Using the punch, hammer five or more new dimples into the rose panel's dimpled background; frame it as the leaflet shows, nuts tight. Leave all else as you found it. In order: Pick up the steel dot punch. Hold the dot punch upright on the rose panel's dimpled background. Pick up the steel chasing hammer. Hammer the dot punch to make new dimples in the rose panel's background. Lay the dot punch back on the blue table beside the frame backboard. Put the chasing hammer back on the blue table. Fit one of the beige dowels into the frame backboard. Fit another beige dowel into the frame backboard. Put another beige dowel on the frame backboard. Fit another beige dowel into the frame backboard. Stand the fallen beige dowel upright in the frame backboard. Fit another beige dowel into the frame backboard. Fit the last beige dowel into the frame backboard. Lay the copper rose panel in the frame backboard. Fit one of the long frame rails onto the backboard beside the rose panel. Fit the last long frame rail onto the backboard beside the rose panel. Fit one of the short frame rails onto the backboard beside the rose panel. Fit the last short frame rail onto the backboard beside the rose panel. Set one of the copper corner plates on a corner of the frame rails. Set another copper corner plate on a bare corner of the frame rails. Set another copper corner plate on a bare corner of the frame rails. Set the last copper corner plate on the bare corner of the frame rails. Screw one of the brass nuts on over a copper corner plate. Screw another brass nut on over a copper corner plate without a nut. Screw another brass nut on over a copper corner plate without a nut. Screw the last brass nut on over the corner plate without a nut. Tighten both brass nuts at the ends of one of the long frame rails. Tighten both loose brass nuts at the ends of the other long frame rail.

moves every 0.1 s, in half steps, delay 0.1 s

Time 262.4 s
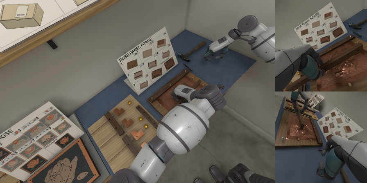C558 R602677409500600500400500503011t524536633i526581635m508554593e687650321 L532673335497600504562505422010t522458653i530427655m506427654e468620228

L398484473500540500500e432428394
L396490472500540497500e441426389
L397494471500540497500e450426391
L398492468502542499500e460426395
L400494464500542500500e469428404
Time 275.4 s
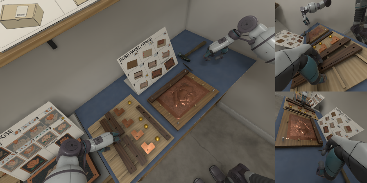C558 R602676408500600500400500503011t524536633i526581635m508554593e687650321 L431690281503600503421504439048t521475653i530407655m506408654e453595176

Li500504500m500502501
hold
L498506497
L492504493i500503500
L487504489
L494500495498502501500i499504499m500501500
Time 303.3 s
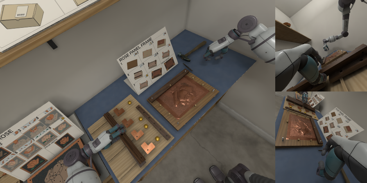C558 R602676408500600500400500503011t524536633i526581635m508554593e687650321 L444683294555571544445571456044t522474653i530410655m506410655e467627185

hold
hold
hold
hold
hold
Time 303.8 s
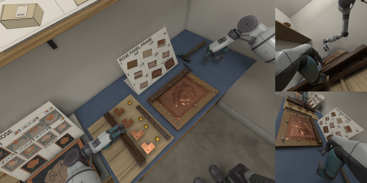C558 R602676408500600500400500503011t524536633i526581635m508554593e687650321 L444683294555571544445571456044t521474653i530410655m506410655e467627185

L501498502498498501500t501500500
L502496503495498504500
L504496502495500506500
L505498504493500510500
L508498504491500511500
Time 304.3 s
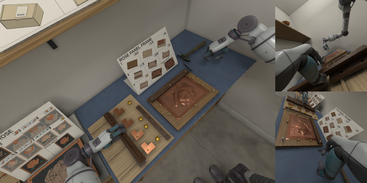C558 R602676408500600500400500503011t524536633i526581635m508554593e687650321 L445683294552574542442567453044t522474653i530410655m506410655e466625183

L506498505491500511500e489480485
L505502504493500510500e490480490
L505502504493500510500
L506504505491500511500
L506504505493500510500
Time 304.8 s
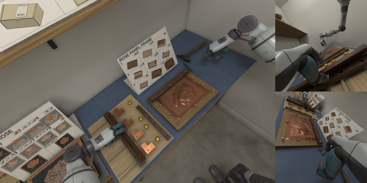C558 R602676408500600500400500503011t524536633i526581635m508554593e687650321 L446683295544582536436557448044t522474653i530410655m506410655e463620180

L505504504495500506500
L502504503495500504500
hold
Lt499500500
hold
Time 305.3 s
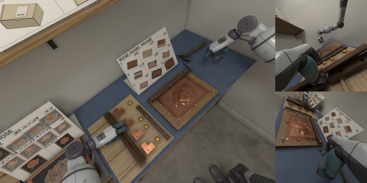C558 R602676408500600500400500503011t524536633i526581635m508554593e687650321 L447684296540586532433551446044t522474653i530410655m506410655e463619180

hold
L499500498t500496500i500504500m500504500
L496502495t500494500i500506500m500506500
L495504496m500506500
L495504496t500495500i500506500m500506500
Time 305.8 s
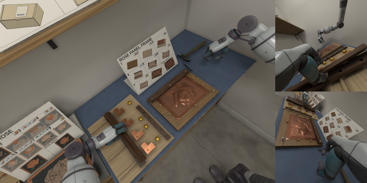C558 R602676408500600500400500503011t524536633i526581635m508554593e687650321 L446685295540586532433551446035t521470654i530415655m506415655e463619180

L496502498t500495500i500506500m500506500
L495502496t500495500i500506500m500506500
Lt500495500i500506500m500506500
L498502497t500494500i500506500m500506500
Lt500494500i500506500m500506500
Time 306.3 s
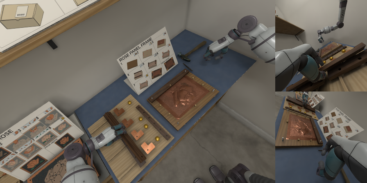C558 R602676408500600500400500503011t524536633i526581635m508554593e687650321 L445685294540586532433551446019t521463654i530424655m506424655e463620180

L499500498t500494500i500506500m500506500
Lt500499499i500506499m500503499
Lt500492497i500505498m500503498
Lt501484495i500508496m500504497
Lt502478493i500511495m500505497
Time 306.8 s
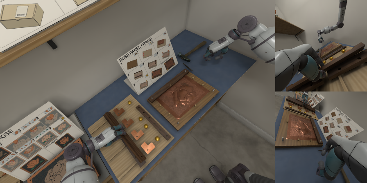C558 R602676408500600500400500503011t524536633i526581635m508554593e687650321 L445685294540586532433551446011t522460653i530429654m506428654e463620180

hold
Lt501488497i500507498m501505498
hold
L500492500
L497486500500500503500
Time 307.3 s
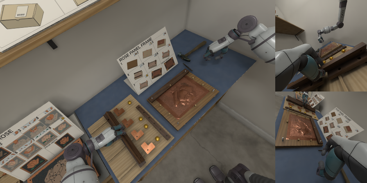C558 R602676408500600500400500503011t524536633i526581635m508554593e687650321 L445685294540586532433551446010t522459653i530429654m506427654e463619180

L490476493492500513500
L485470486482498523500
L481472484477498529500t500486496i499509497
L483486483477500529500t501484495i499510496m500506497
L482492486477500529500t501482494i499511496m500507497e481454487
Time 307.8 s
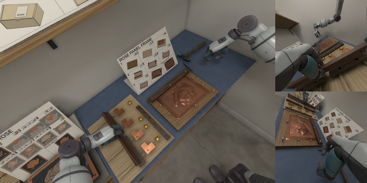C558 R602676408500600500400500503011t524536633i526581635m508554593e687650321 L441680290521596518425528439010t522458653i530429654m506427654e459609174

L482496486477498529500
L481496484477498529500
L482496486477500529500
L482498486478500531500
L485504486478500531500
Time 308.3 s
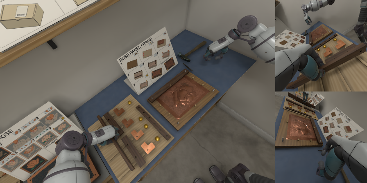C558 R602676408500600500400500503011t524536633i526581635m508554593e687650322 L434680286493600497423492436010t522458653i529429654m506427654e455600173

L484506485475498531500
L482506486475498531500
L483510487477500529500
L483514487477500529500
L485516486477498529500
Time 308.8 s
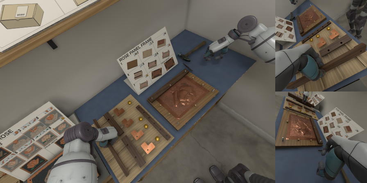C558 R602676408500600500400500503011t524536633i526581635m508554593e687650322 L428682281466591475431458441010t522458653i529429654m506427654e454599177

L486518488477498529500
L487520489478500528500
L490522493482500523500
L495524496489500513500e501506519
L499526496496500505500
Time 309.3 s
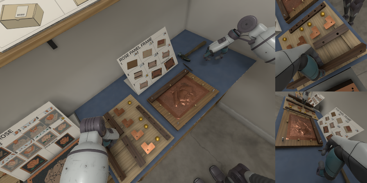C558 R602676408500600500400500503011t524536633i526581635m508554593e687650321 L424687278448576460444435449010t522458653i529429654m506427654e454601183

L500516497
hold
hold
hold
L500504500
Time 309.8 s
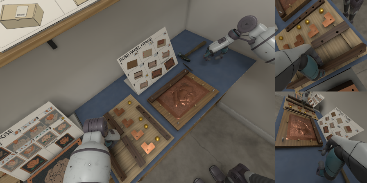C558 R602676408500600500400500503011t524536633i526581635m508554593e687650321 L424689277447575460444434449010t522458653i529429654m506427654e454601183

L500506500t500488496i500509497m500506498
L498502501496502498500t500496499i500503499m500502499
L498496501494504495500t500501500i500499500m500499500
L498494501
L501492502i500499500m500499500
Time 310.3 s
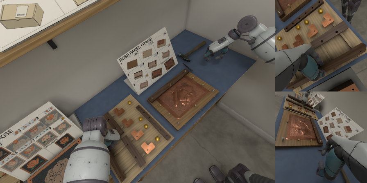C558 R601676408500600500400500503011t524536633i526581635m508554593e687650321 L424690277449575459442434452013t522460653i529427655m506426655e454602185

L501492502t500501500
L501492502503500498500t500503500i500498500m500497500
L503494500504500495500t500507500i500492499m500492499
L503496500504500492500t500510500i500488499m500490499
L504500502506500491500t500506500i500492500m500493500
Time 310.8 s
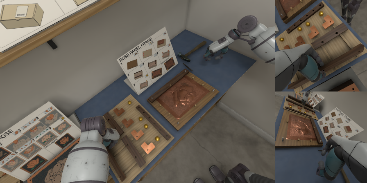C558 R602676408500600500400500503011t524536633i526581635m508554593e687650321 L424688278451578461439438451028t522466653i529419654m505418654e454601184

L502502503509500491500t500502500
L502504503509500489500
L504506502509500489500t500501500i500499500m501499500
L503508500509500489500t500502500i500498500m500498500
L500506500509500489500i500499500m500499500
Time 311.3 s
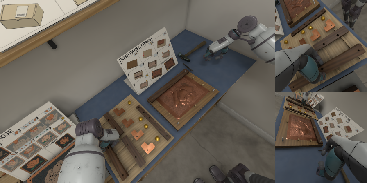C558 R602676408500600500400500503011t524536633i526581635m508554593e687650321 L426690279459585468434448446035t521469653i529414655m506414655e454602182

L498504501509500491500t500504500i500496500m500496500
L500504500507500492500t500502500i500498500m500499500
L503502500505500494500t500505500i500496500m500496500
L502500503505500494500
Lt500503500
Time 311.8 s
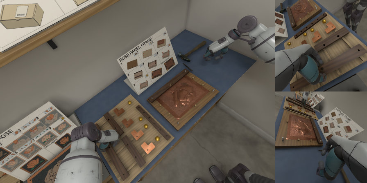C558 R602676408500600500400500503011t524536633i526581635m508554593e687650321 L426691279466590473430456443044t521474653i529410655m506410655e455602180

hold
hold
hold
L494500492507502490500t500502500i500498500m500498500
L488500484515502479500
L485502479519502476500
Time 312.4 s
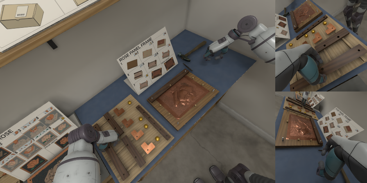C558 R602676409500600500400500503011t524536633i526581635m508554593e687650321 L426691278473594479426465442049t521476653i529408655m506407655e455602177

L487506482522502472500
L489510488523500471500
L491512494522498472500
L495510496518500477500e506512501
L496508498513500483500
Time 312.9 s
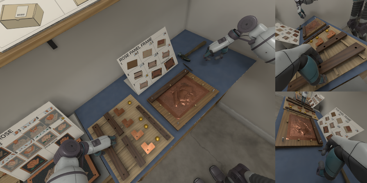C558 R602676408500600500400500503011t524536633i526581635m508554593e687650321 L424693276497600498421497439050t521477653i529407655m506407655e457605174

L497504500507500492500
hold
L500500500500500500500
L500498500t500498500i500502500m500502500
Lt500495500i500505500m500506500
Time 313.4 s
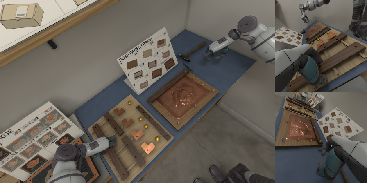C558 R602676408500600500400500503011t524536633i526581635m508554593e687650321 L424694276501600501421502438049t521477653i529408655m506407655e457606175

Li500505500
Lt500496500i500505500m500506500
Lt500497500i500505500m500506500
Lt500497501i500505500m500506500
Lt501500500i500501500m500501499
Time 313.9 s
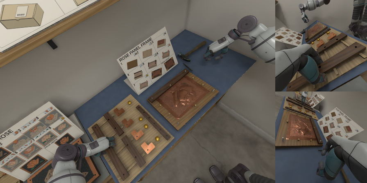C558 R602676408500600500400500503011t524536633i526581635m508554593e687650321 L424694276501600501421501438037t521473654i529415655m506416655e457606175

Lt501492499i500504499m500502499
Lt501485497i500508498m500504498
Lt501481495i500511497m500506498
hold
Lt501481496i500513497m501508498
hold
Lt501481496
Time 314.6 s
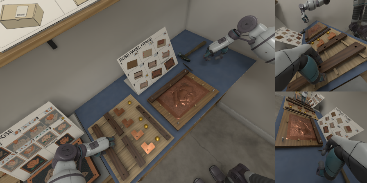C558 R602676408500600500400500503011t524536633i526581635m508554593e687650321 L424694276501600501421501438035t521471653i530416655m506416655e457606175

hold
hold
L500492500
L500482500
L500470500
L500464500
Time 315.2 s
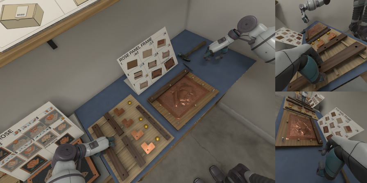C558 R601676408500600500400500503011t524536633i526581635m508554593e687650321 L424691276501600501421501438035t521471653i530416655m506416655e457604174

L500474500
hold
hold
L500500500
L500492500
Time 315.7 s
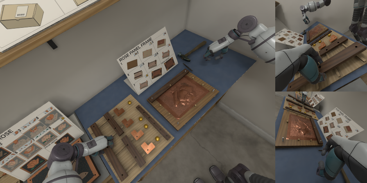C558 R602676408500600500400500503011t524536633i526581635m508554593e687650321 L424687276501600501421501438035t521471653i530416655m506416655e456603173

L505464504
L515434514500498500500
L539428536500484500500
L564440557500470500500e493472478
L581454570500464500500e495478484
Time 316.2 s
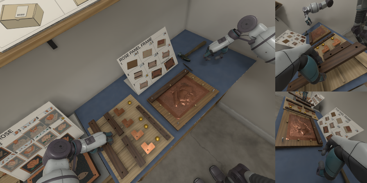C558 R601676408500600500400500503011t524536633i526581635m508554593e687650321 L430675282500600501426501432035t521471653i530416655m506416655e455597169

L588462572500464500500e499486491
L593468573503462500500e499492498
L596476571503462500500
L600482566502462499500
L603480563503464498500
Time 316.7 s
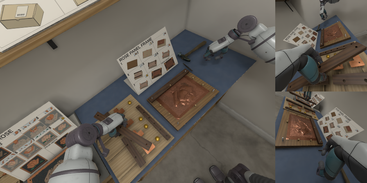C558 R602676408500600500400500503011t524536633i526581635m508554593e687650321 L454666301499600500454500411035t521471653i530416655m506416655e454596170

L606486561504464499500
L609490557503462500500
L612494552503462500500t502480495
L611498547501464502500
L613502543501464502500
